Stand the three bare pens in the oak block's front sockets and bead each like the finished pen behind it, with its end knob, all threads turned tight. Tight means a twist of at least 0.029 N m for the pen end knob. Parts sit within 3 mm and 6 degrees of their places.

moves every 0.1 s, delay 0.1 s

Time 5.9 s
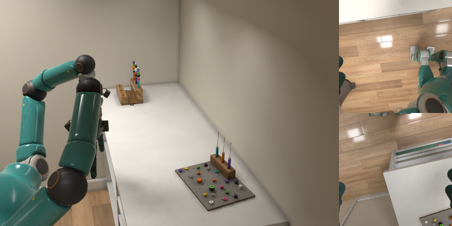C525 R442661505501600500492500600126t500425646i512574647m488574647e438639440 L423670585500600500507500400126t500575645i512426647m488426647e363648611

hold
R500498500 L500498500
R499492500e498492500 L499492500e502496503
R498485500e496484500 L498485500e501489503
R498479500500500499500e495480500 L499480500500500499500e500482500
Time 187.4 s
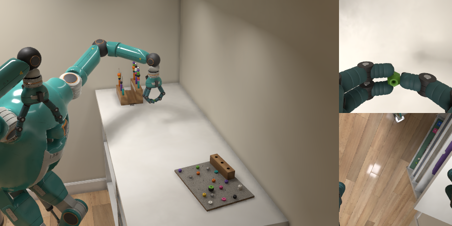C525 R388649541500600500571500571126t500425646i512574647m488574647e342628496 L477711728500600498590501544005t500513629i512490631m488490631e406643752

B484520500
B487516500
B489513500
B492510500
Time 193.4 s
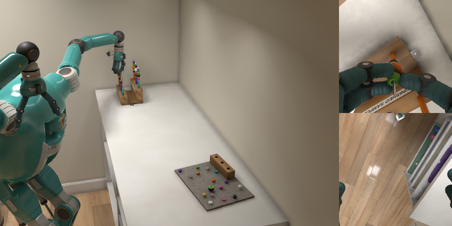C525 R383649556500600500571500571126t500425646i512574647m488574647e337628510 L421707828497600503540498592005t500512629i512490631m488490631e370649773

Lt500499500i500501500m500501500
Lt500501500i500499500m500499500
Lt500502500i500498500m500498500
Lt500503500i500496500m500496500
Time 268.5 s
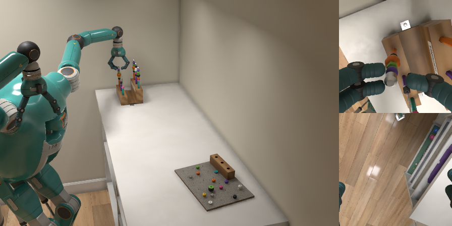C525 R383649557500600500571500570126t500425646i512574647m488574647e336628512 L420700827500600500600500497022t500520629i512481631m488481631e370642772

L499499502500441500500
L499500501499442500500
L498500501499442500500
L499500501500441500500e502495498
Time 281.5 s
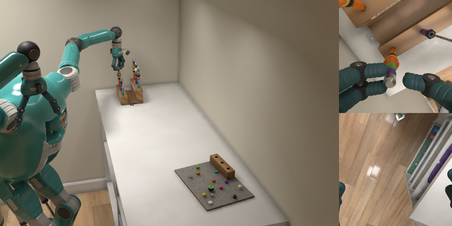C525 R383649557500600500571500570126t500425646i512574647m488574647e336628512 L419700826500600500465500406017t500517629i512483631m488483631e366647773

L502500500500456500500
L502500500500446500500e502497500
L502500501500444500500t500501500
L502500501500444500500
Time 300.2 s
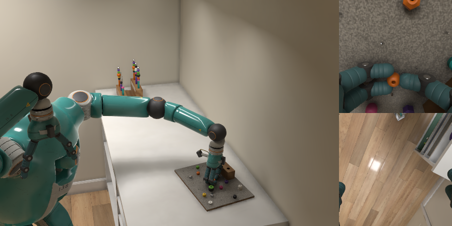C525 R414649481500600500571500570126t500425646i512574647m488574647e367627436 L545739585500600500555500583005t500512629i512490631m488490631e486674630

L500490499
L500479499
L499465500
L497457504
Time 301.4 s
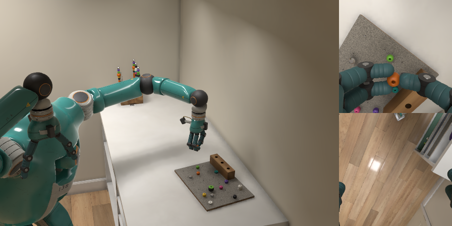C525 R414649481500600500571500570126t500425646i512574647m488574647e367627436 L527715615501600500553500585005t500512629i512490631m488490631e473660664

L472494550e464485538
L472495549500499500500
L473493548500499500500
L473493548500499501500
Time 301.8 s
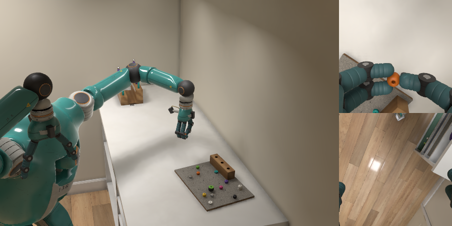C525 R414649481500600500571500570126t500425646i512574647m488574647e367628436 L515713637500600500552500586005t500512629i512490631m488490631e457653681

L473494548500499501500
L473495548500499500500
L475495546500499500500
L477495541
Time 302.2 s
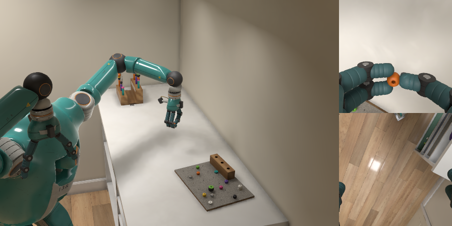C525 R414649481500600500571500570126t500425646i512574647m488574647e367628436 L502710658500600500550500586005t500512629i512490631m488490631e438644690

L483496530501499500500
L488497521
L494499510
L499500503
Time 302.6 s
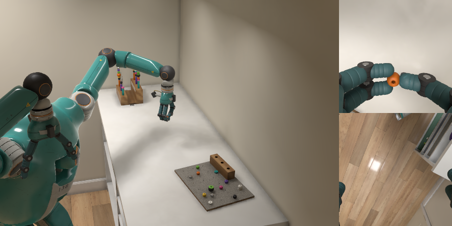C525 R414649481500600500571500570126t500425646i512574647m488574647e367628436 L495709670500600500549500587005t500512629i512490631m488490631e426638693

L501500500500500501500
L500500500
L500500500
B497504500
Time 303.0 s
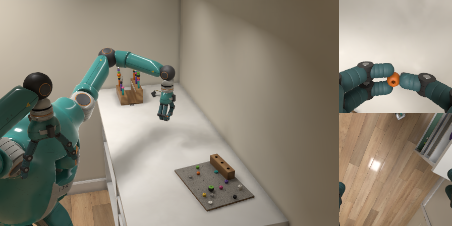C525 R414649481500600500571500570126t500425646i512574647m488574647e367628436 L495709670499600500549500587005t500512629i512490631m488490631e426638693

B491511500
B485518500
B480525500
B477529501
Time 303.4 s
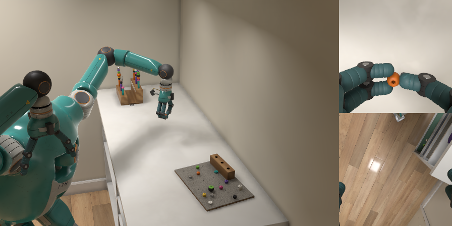C525 R411649488500600500571500570126t500425646i512574647m488574647e365628441 L493709677499600500549500587005t500512629i512490631m488490631e424638698

B475532501
B474532501
B476531500
B478528500
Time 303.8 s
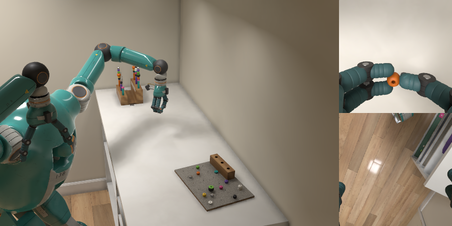C525 R405649505500600500571500571126t500425646i512574647m488574647e359628457 L486709694499600500549500587005t500512629i512490631m488490631e417638714

B482523500
B487516500
B493508500
hold
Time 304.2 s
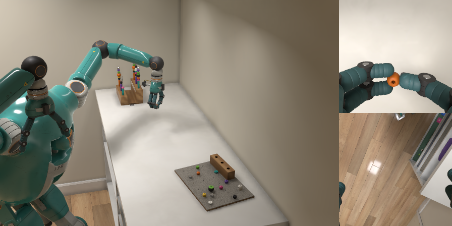C525 R400649516500600500571500571126t500425646i512574647m488574647e355628469 L482709705499600500549500587005t500512629i512490631m488490631e412638726

hold
hold
hold
hold
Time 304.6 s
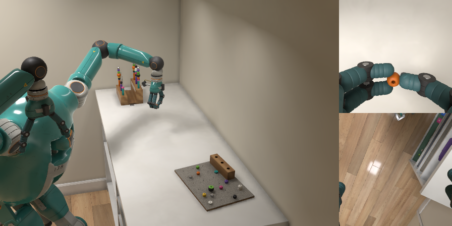C525 R401649515500600500571500571126t500425646i512574647m488574647e354628470 L482709704499600500549500587005t500512629i512490631m488490631e412638727

hold
hold
L495498509
L490497520
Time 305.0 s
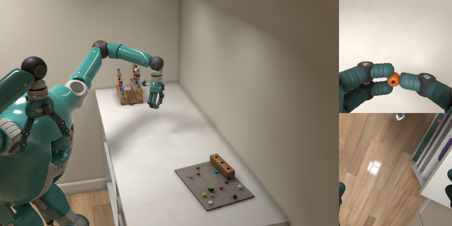C525 R401649515500600500571500571126t500425646i512574647m488574647e354628470 L482709705499600500549500587005t500512629i512490631m488490631e412638727

L484495532500499500500
L480494539500498500500
L478493544
L477493546500499500500
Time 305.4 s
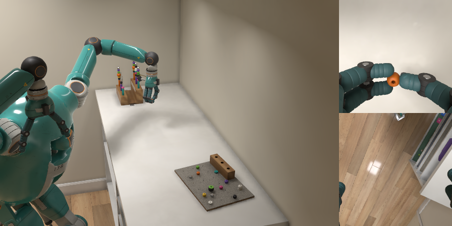C525 R400649516500600500571500571126t500425646i512574647m488574647e354628470 L474706719499600500548500588005t500512629i512490631m488490631e403634727

L476493547500498501500e477496500
L476493546e480499501
L477493546500499500500e483499500
L476492546500499500500e486499499
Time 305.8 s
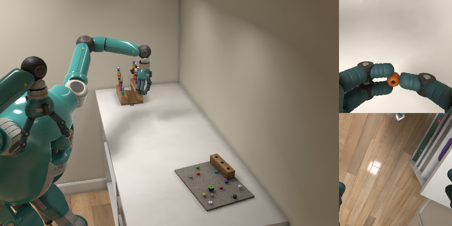C525 R400649516500600500571500571126t500425646i512574647m488574647e354628470 L464703740499600500546501589005t500512629i512490631m488490631e393632727

L474492546501498500500e488500499
L473493544e489501500
L471493543500499500500e490501501
L468493542500498500500e490502501
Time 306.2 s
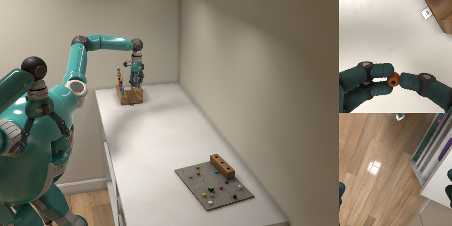C525 R400649515500600500571500571126t500425646i512574647m488574647e354628470 L452700760499600500544501590005t500512629i512490631m488490631e387632726

L466493539e491503501
L465493537500499501500e492504500
L467493534500498501500
L471494531
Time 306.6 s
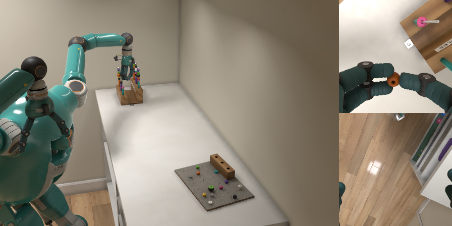C525 R400649515500600500571500571126t500425646i512574647m488574647e354628470 L437697777499600499542501591005t500512629i512490631m488490631e383633727

L479496523501499500500
L486497515
L492498507
L498500502
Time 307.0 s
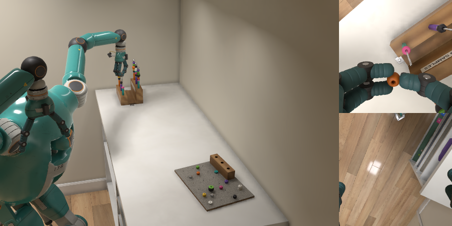C525 R400649516500600500571500571126t500425646i512574647m488574647e354628470 L429695786499600500541501591005t500512629i512490631m488490631e383635727

hold
hold
L501500506499500500500
L502501512
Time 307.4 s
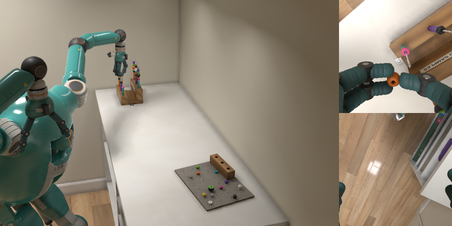C525 R400649515500600500571500571126t500425646i512574647m488574647e354628470 L428695786499600500541501591005t500512629i512490631m488490631e383635727

L502502513499500500500
L502503510499500500500
L501504506
L500506502
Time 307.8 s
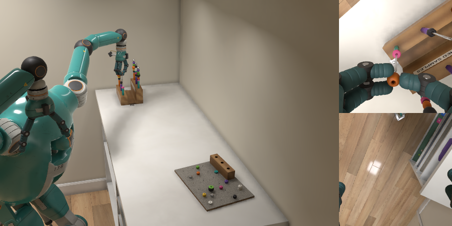C525 R401649516500600500571500571126t500425646i512574647m488574647e354628470 L429696791499600498540502591005t500512629i512490631m488490631e389638729

L500506500
L500506500
L499506500
L500506500
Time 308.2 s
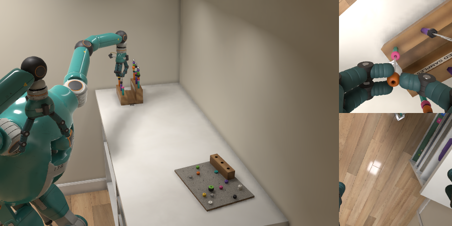C525 R400649515500600500571500571126t500425646i512574647m488574647e354628470 L429699791499600498541502591005t500512629i512490631m488490631e390639730

hold
hold
hold
L499510500
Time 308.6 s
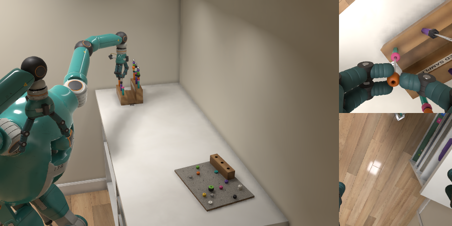C525 R400649515500600500571500571126t500425646i512574647m488574647e354628470 L429700791499600498540502591005t500512629i512490631m488490631e390639730

L499520500
L500526500
L500527500e499511505
L501524500
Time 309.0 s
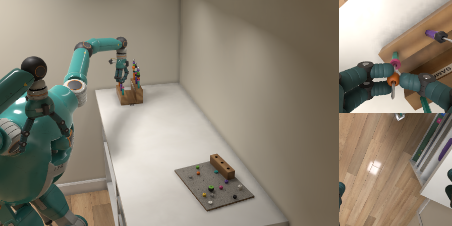C525 R400649516500600500571500571126t500425646i512574647m488574647e354628470 L429709791499600498541503591005t500512629i512490631m488490631e389641730

L500518501
L500510500
hold
hold
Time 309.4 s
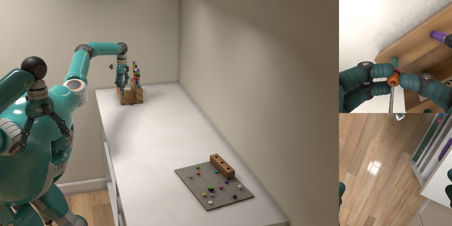C525 R400649515500600500571500571126t500425646i512574647m488574647e354628470 L429715791499600498541502591005t500512629i512490631m488490631e389644731

hold
Lt500498499i500501499
Lt500499500i500501500m500501500
Lt500501500i500499500m500499500
Lt500502500i500498500m500498500
Lt500504500i500496500m500496500
Lt500505500i500495500m500495500
Li500495500m500495500
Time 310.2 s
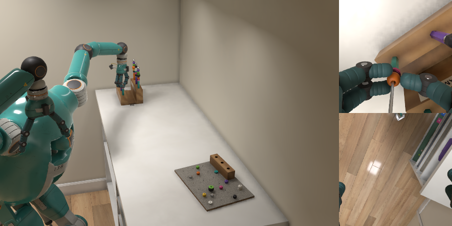C525 R400649515500600500571500571126t500425646i512574647m488574647e354628470 L429715791499600498541502591009t500514629i512488631m488488631e389644731

Lt500502500
hold
hold
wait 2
L500498500t500503500i500497500m500497500
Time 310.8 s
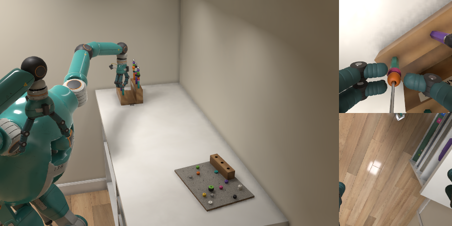C525 R400649515500600500571500571126t500425646i512574647m488574647e354628470 L429715791499600498541502591018t500518629i512483631m488483631e389644731

L500488500t500505500i500495500m500495500
L500476500t500504500
L500463500501500500500
L501455497501500499500
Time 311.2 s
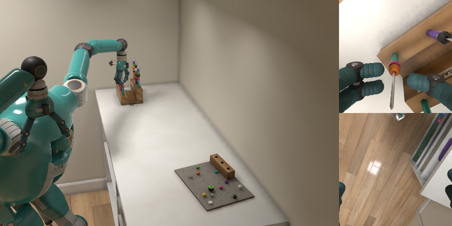C525 R400649516500600500571500571126t500425646i512574647m488574647e354628470 L429708791499600498541502591026t500522629i512479631m488479631e389642731

L509458487501502499500e493484494
L519468475501505500500e492485493
L527481465500508500500
L532492458500509500500
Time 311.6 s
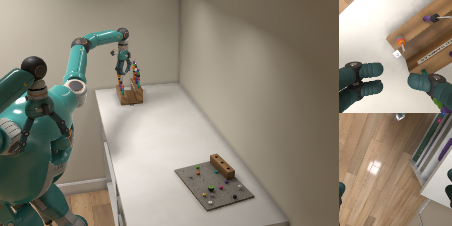C525 R400649516500600500571500571126t500425646i512574647m488574647e354627470 L435692784499600500545500589027t500522629i512478631m488478631e386635728

L533497456500509500500
L532499455499509500500e501495498
L531500454499509500500e502498499
L529502453499509499500e504498499
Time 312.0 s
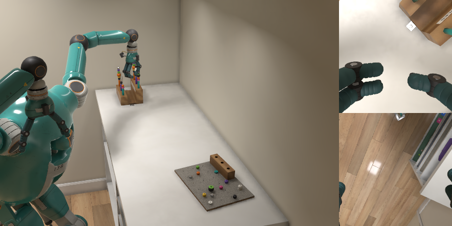C525 R400649515500600500571500571126t500425646i512574647m488574647e354628470 L449690765499600500557500582027t500522629i512478631m488478631e385631726

L526506452500509500500e505499499
L524508450500509500500
L522509450499509500500
L522510450499509500500
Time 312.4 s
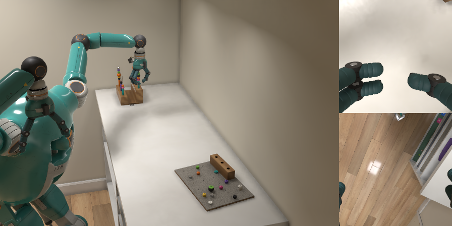C525 R400649515500600500571500571126t500425646i512574647m488574647e354628470 L460693743499600501568500573027t500522629i512478631m488478631e388630725

L521511450499509500500
L521511449499509500500e519506503
L521510450500509500500e523509504
L521510451500509500500e527509503
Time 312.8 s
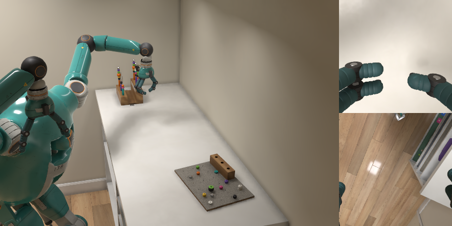C525 R400649515500600500571500571126t500425646i512574647m488574647e354628470 L470697721499600500577500563027t500522629i512478631m488478631e395631726

L520510454499508500500e528510501
L518509458499507499500
L513507468500506499500
L509504479500504500500
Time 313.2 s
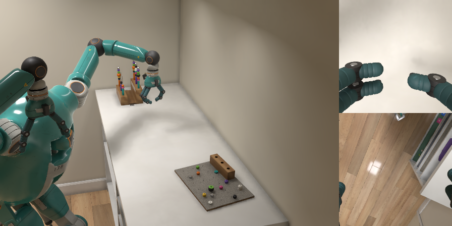C525 R401649515500600500571500571126t500425646i512574647m488574647e354628470 L478701701500600500584500554027t500522629i512478631m488478631e407635727

L504502490
L501501497
L500500500
hold
B501499500
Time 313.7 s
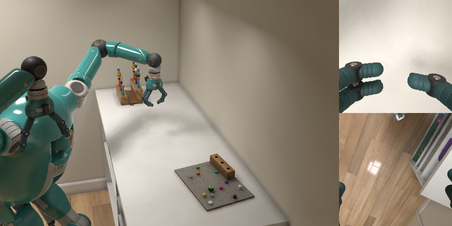C525 R400649516500600500571500571126t500425646i512574647m488574647e354628470 L480702697500600500586500552027t500522629i512478631m488478631e411637726

B503496500
B508490500
B514483500
B519476500
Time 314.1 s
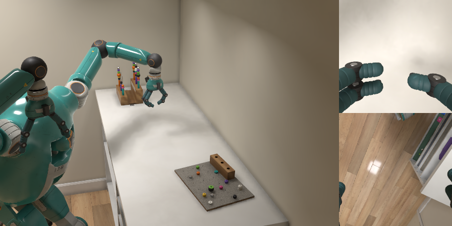C525 R401649513500600500571500571126t500425646i512574647m488574647e355628468 L481702695500600500586500552027t500522629i512478631m488478631e412637724

B523471500
B526468500
B526467500
B525468500
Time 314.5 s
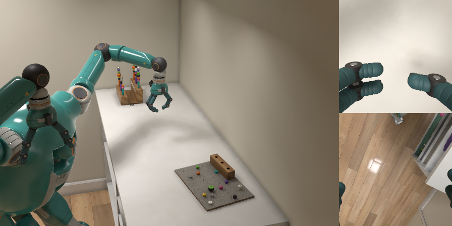C525 R408649497500600500571500571126t500425646i512574647m488574647e361628454 L487702679500600500586500552027t500522629i512478631m488478631e418637710

B523471500
B520475500
B516481500
B510488500
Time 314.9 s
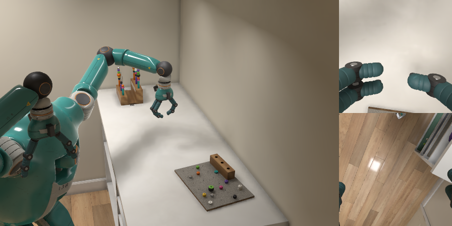C525 R414649482500600500571500571126t500425646i512574647m488574647e367628438 L493702664500600500586500552027t500522629i512478631m488478631e424637694

B504495500
hold
hold
hold
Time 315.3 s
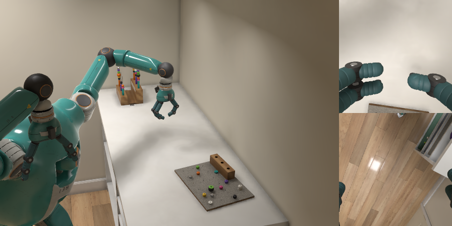C525 R415649480500600500571500571126t500425646i512574647m488574647e369628434 L494702662500600500586500552027t500522629i512478631m488478631e425637690

hold
hold
hold
hold
